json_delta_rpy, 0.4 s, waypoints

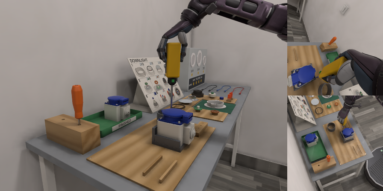R 347 -448 267, -1 -3 -100, 96 27 -2, 37, tips 12 14 104, 17 64 105, 3 64 105, -11 65 102, -23 60 92. Base. Camera 268 138 283, 28 -93 -23, -96 -29 0

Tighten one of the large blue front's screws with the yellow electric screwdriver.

{"arm": {"position": {"x": 0.4, "y": 1.8, "z": 0.2}, "grip": 0.27, "thumb": {"thumb_x": -0.9, "thumb_y": 21.0, "thumb_z": -5.0}, "index": {"index_x": 0.3, "index_y": -11.3, "index_z": -2.1}, "middle": {"middle_x": 0.2, "middle_y": -6.9, "middle_z": -1.5}, "ring": {"ring_x": 0.7, "ring_y": -3.0, "ring_z": -0.3}, "little": {"little_x": 0.1, "little_y": -0.1, "little_z": 0.0}}, "base": {"forward": -0.1, "left": 0.0, "turn_left": 0.0}}
